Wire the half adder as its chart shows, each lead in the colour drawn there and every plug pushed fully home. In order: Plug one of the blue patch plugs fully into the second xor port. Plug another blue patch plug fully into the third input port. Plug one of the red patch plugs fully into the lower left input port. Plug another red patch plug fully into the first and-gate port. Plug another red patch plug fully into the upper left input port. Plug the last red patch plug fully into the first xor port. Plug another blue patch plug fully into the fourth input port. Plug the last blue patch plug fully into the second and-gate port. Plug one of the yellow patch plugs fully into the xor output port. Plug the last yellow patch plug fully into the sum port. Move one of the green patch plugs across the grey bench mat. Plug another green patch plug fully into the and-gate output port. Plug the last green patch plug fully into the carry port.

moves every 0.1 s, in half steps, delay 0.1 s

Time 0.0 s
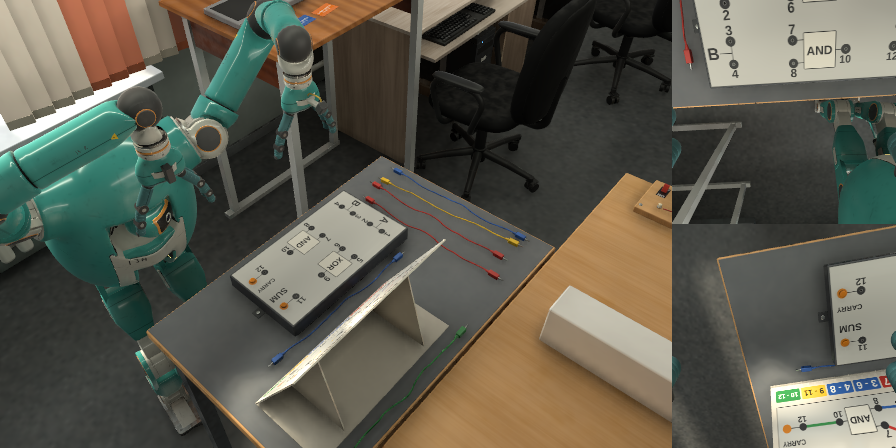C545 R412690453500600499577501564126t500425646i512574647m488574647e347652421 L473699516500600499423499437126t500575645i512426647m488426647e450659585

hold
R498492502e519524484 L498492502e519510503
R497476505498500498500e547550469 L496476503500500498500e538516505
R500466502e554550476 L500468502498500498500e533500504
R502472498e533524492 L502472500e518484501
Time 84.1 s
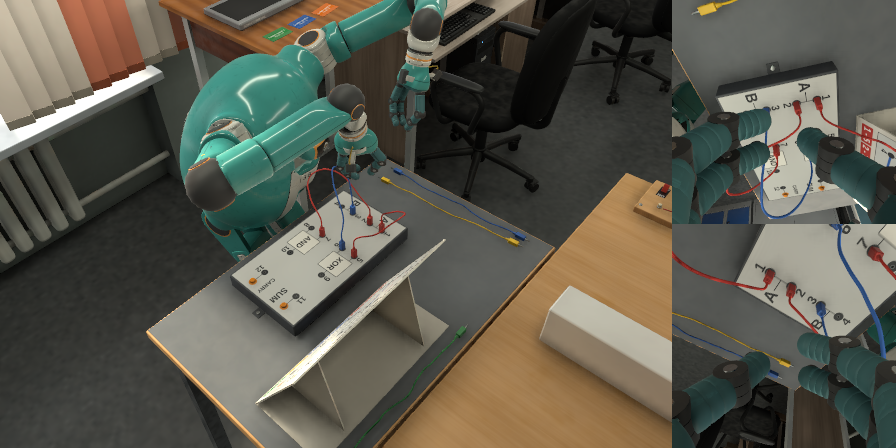C545 R505710501514595528402511515017t500483645i512516647m488516647e436666443 L531710542479595476552490415016t500517645i512484646m488484646e550672629

hold
R504500505496494502500 L502508505505492498500
R509500509493490503500 L504516509512484492500
R512500512492486506500 L506522513516478491500
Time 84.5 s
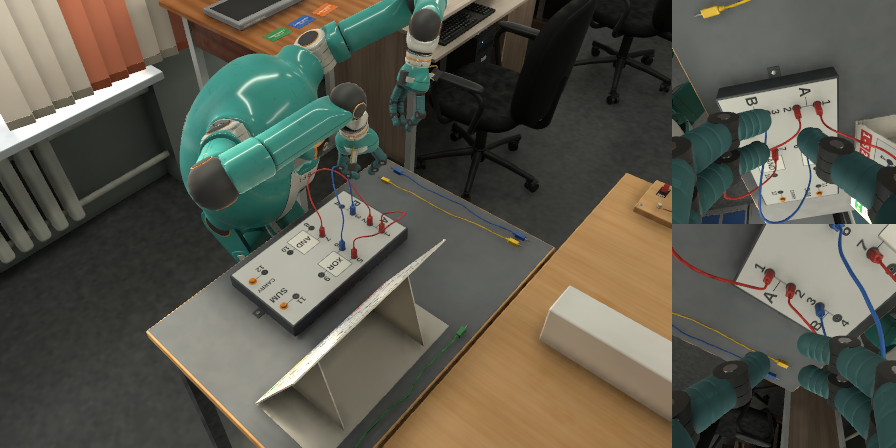C545 R506710502513596526401510511017t500483645i512516647m488516647e437666443 L531711543482596478556491417016t500517645i512484646m488484646e550672629

R513500514490482507500 L507528516519474489500
R514500516487482506500 L507528516522474490500
R514500516487482506500 L505528515523474492500
R514500516489482505500 L507528515521472493500
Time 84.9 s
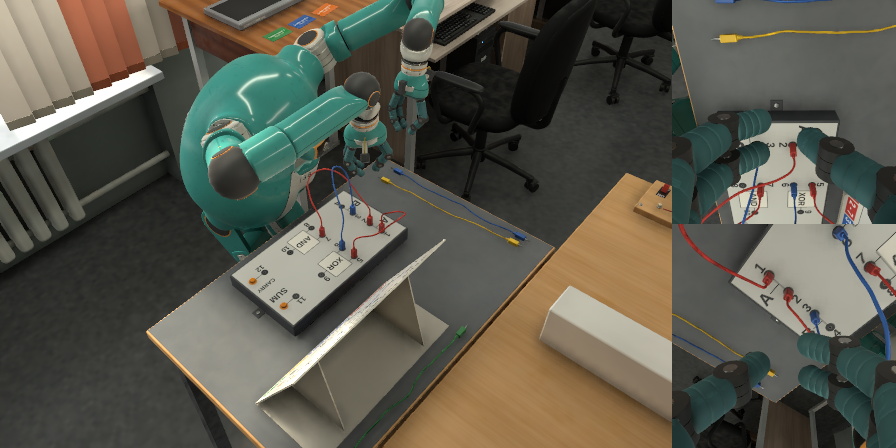C545 R508710505505598519400506498017t500483645i512516647m488516647e446663446 L533717546492599490570499429016t500517645i512484646m488484646e549669627

R514500518489482505500 L509528516521472493500
R514500518486482504500 L507528516522474495500
R514500516486482504500 L507528515524474496500
R514500516488482503500 L508528514523472498500
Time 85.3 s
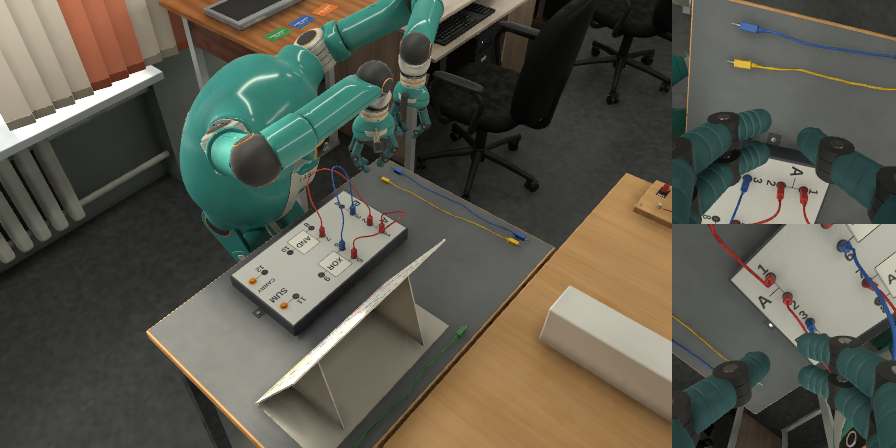C545 R511710509499599510401501484017t500483645i512516647m488516647e456661451 L535724550497600506583506445016t500517645i512484646m488484646e549668622

R514500516488480503500 L508530514523472498500
R512500517487482501500 L509530516524474500500
R512500517487482501500 L509528516522474501500
R514500516487482501500e529486531 L508530514523474503500
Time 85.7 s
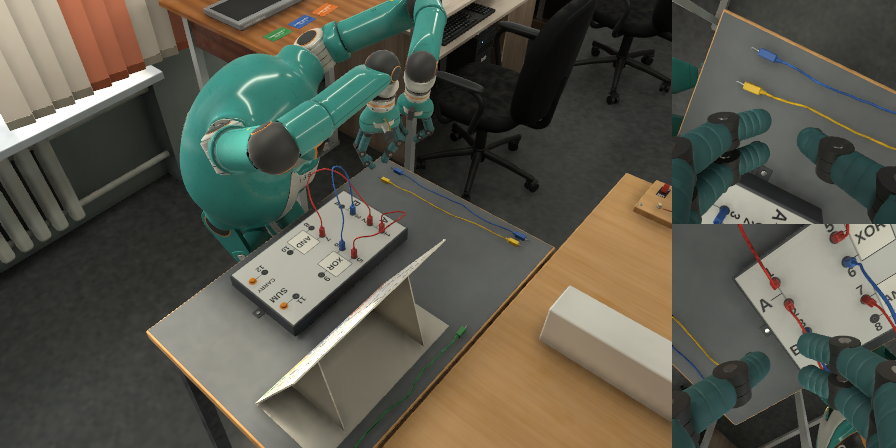C545 R514710512497600500405497470017t500483645i512516647m488516647e464659457 L537730554494597524593514465016t500517645i512484646m488484646e549669616

R514500516487482501500e528484533 L510530513523474503500
R513500518487482499500 L511530515522474505500
R512502517487482499500 L511532515522472505500
R512502517487482499500 L511534515522472505500
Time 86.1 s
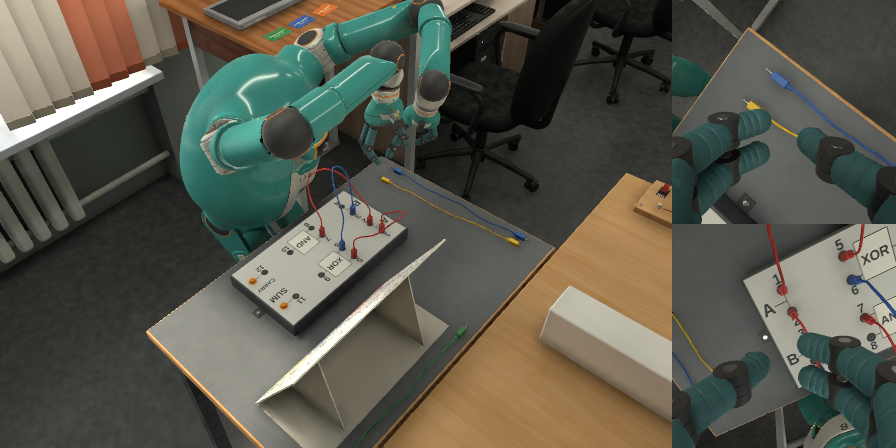C545 R517710516497599490410493457017t500483645i512516647m488516647e470656463 L539737558485591538597521488016t500517645i512484646m488484646e550672611

R512500517487482499500 L511532515521474508500
R513500518487482499500 L511534515520474511500e505522482
R512500517487482499500 L511534515520474511500e503518481
R510500517488482497500 L513536514520474511500e501516478
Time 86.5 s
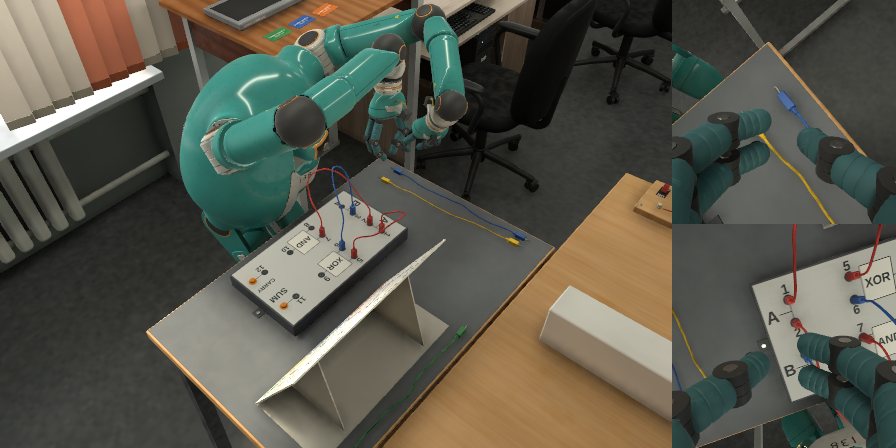C545 R520711519499598479417488446017t500483645i512516647m488516647e475654470 L541744562470582548595527512016t500517645i512484646m488484646e551678607

R510500517488482497500 L513536514521474513500
R512504517488480497500 L511542515519474513500
R512500517488482497500 L511544515517476514500
R509500516489484496500 L509550509515482513500
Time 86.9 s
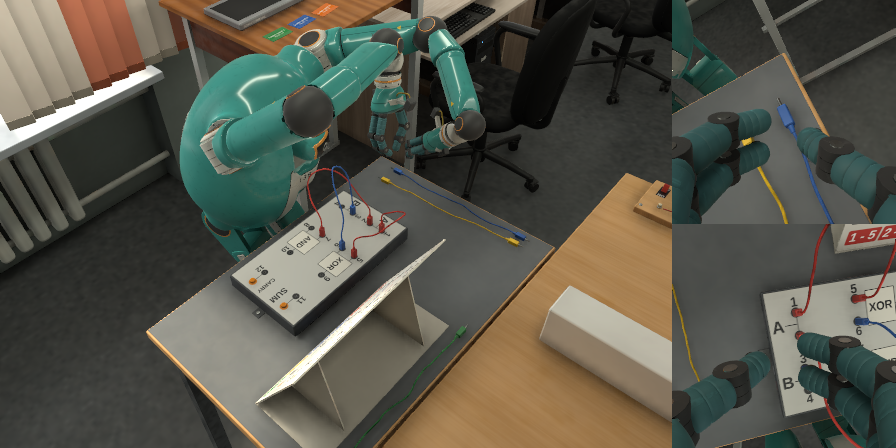C545 R522711523505595470425484436017t500483645i512516647m488516647e479653476 L543752565453571552588533536016t500517645i512484646m488484646e552684603

R508502512491486495500 L504554505514488511500
R506500508495490498500 L500550500510494507500
R505500506496494500500 L498538496504498505500
R502500504497496499500 L499520498
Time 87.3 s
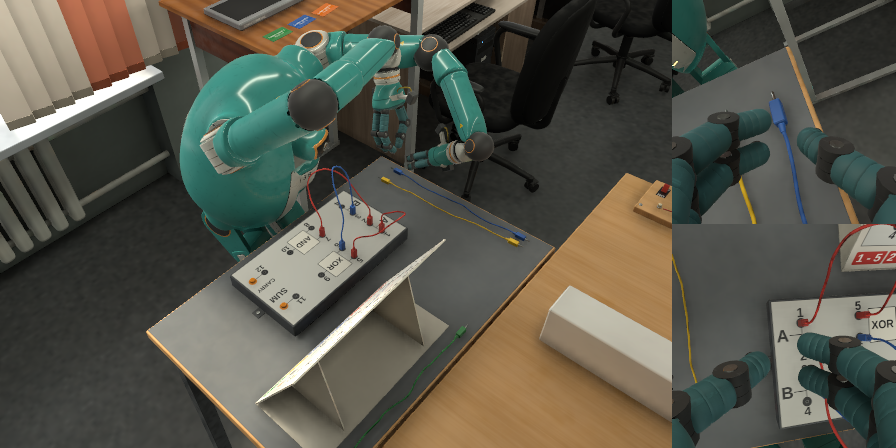C545 R524711525510593465431481431017t500483645i512516647m488516647e481652480 L543763566443562554582535545016t500517645i512484646m488484646e554695600

hold
L500500500
hold
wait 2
L499500498
